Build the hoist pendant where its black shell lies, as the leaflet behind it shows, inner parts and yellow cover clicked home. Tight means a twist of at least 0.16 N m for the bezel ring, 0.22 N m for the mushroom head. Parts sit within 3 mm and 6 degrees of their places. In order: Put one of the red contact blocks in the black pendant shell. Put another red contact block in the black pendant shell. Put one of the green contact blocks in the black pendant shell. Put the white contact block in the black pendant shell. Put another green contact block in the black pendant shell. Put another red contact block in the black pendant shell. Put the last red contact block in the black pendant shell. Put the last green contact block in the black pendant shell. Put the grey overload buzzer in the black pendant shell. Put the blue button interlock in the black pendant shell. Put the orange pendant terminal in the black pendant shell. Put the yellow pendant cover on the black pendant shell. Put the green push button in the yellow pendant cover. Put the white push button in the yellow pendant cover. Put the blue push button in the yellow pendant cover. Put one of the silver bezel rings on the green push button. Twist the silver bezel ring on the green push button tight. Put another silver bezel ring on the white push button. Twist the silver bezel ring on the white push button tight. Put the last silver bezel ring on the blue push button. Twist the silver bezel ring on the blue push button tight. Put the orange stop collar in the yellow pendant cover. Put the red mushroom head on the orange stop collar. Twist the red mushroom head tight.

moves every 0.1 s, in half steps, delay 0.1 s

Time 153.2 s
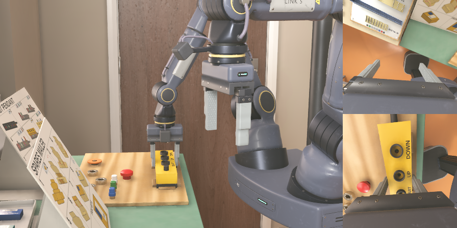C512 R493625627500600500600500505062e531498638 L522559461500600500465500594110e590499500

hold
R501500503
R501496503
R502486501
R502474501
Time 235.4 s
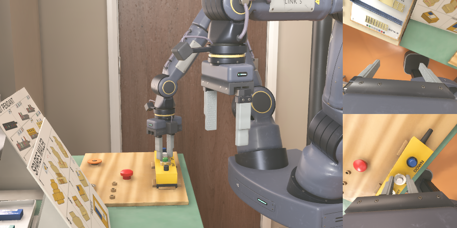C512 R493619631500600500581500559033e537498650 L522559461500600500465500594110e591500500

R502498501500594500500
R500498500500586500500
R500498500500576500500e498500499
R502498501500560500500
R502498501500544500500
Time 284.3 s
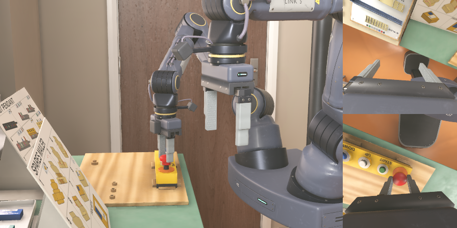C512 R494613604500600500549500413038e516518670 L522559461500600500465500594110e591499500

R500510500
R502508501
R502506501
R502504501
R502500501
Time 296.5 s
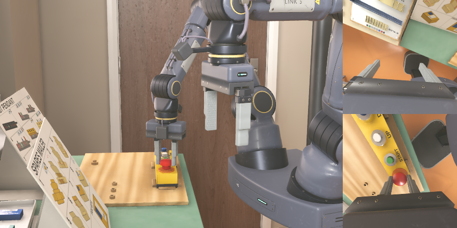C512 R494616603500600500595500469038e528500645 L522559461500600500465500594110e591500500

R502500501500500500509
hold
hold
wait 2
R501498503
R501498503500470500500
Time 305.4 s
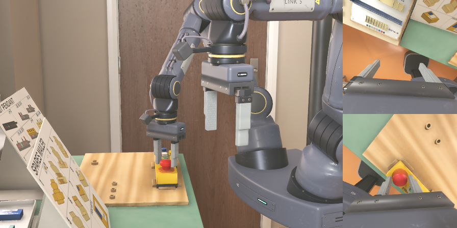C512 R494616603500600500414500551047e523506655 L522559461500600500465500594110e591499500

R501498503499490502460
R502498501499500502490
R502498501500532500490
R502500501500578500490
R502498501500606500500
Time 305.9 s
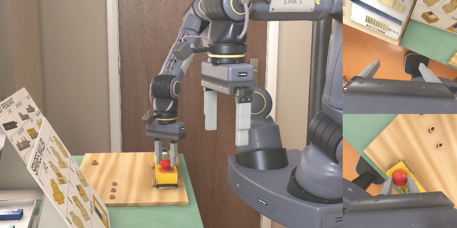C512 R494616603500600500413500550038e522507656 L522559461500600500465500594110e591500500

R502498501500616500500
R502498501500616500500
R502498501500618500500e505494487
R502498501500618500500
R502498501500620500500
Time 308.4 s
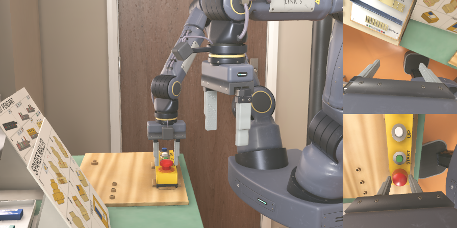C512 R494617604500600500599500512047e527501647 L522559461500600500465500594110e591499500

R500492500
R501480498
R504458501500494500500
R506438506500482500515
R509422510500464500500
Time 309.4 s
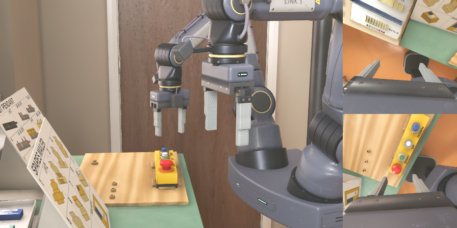C512 R498592607500600500580500560070e548497655 L522559461500600500465500594110e590499500

R517488519500424500500
R514496515500440500500
R509500512500458500500
R506500508500474500500
R505500504502488501500
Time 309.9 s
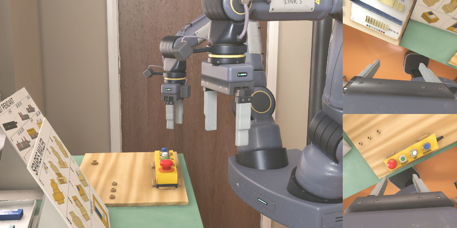C512 R501588611500600499530501595070e556496657 L522559461500600500465500594110e590499500

hold
R502500501500500500500
hold
hold
hold
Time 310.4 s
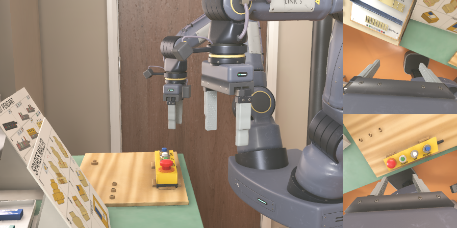C512 R501588611500600500525500597070e556496657 L522559461500600500465500594110e590499500

hold
hold
hold
hold
hold
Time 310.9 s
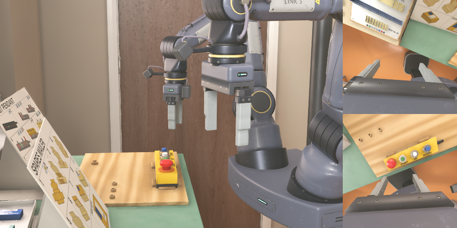C512 R501588611500600500525500597070e556496657 L522559461500600500465500594110e590499500

hold
hold
hold
hold
hold
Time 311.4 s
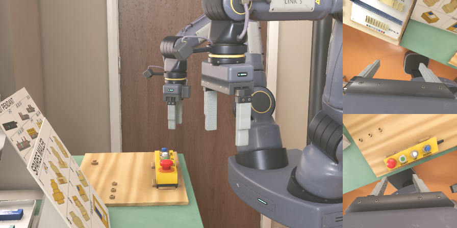C512 R501588611500600500525500597070e556496657 L522559461500600500465500594110e590499500

done
